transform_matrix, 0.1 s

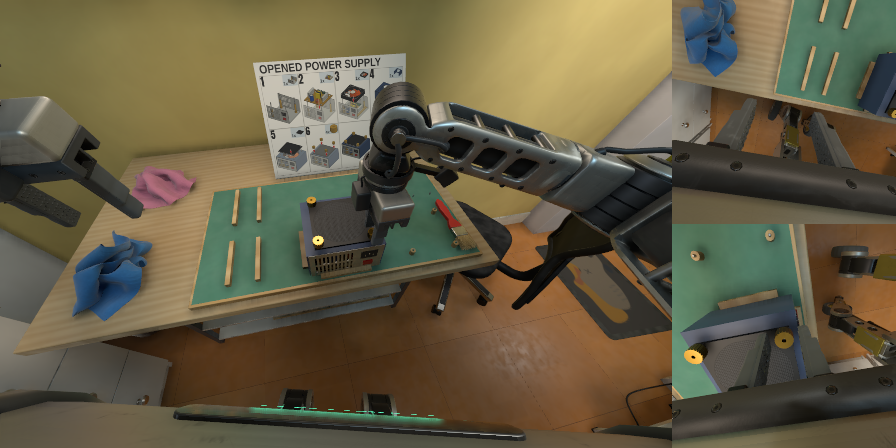R 371 -55 124, 0 0 -100, -97 -25 0, 32. L 281 293 260, 16 3 -99, 23 -97 0, 61. Base. Head 3 51. Camera 116 3 457, 62 3 -78, 5 -100 0
right matrix: 0.251 -0.968 0.001 0.371 -0.968 -0.251 0.001 -0.055 -0.001 -0.002 -1.000 0.124; gripper: 0.032
left matrix: 0.959 0.233 0.160 0.281 0.231 -0.972 0.034 0.293 0.164 0.004 -0.987 0.260; gripper: 0.061
base: 0.000 0.000 0.000
head: 0.046 0.895

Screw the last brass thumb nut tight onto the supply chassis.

right matrix: 0.251 -0.968 0.001 0.371 -0.968 -0.251 0.001 -0.060 -0.001 -0.001 -1.000 0.142; gripper: 0.040
head: 0.045 0.895
